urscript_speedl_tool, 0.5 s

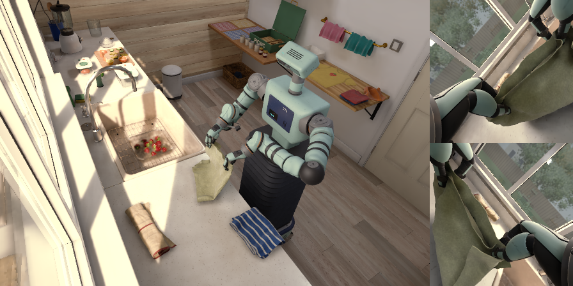R 28 978 1060, -19 97 -15, -75 -24 -62, 0, tips 13 32 105, 19 41 105, 7 41 106. L 113 977 911, -23 97 -8, 91 24 33, 0, tips 12 -33 106, 17 -42 105, 5 -40 105. Base. Camera 2063, 4 67 74, 100 -6 0

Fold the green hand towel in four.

speedl(in_tool([-0.034, 0.159, -0.104, 0.02, 0.00, 0.00]), a=5) # right
rq_move(255) # right
set_thumb([0.000, 0.000, 0.000]) # right
set_index([0.000, 0.000, 0.000]) # right
set_middle([0.000, 0.000, 0.000]) # right
speedl(in_tool([-0.012, -0.161, -0.103, -0.03, -0.01, 0.00]), a=5) # left
rq_move(255) # left
set_thumb([0.000, 0.000, 0.000]) # left
set_index([0.000, 0.000, 0.000]) # left
set_middle([0.000, 0.000, 0.000]) # left
set_base([0.000, 0.000, 0.000])
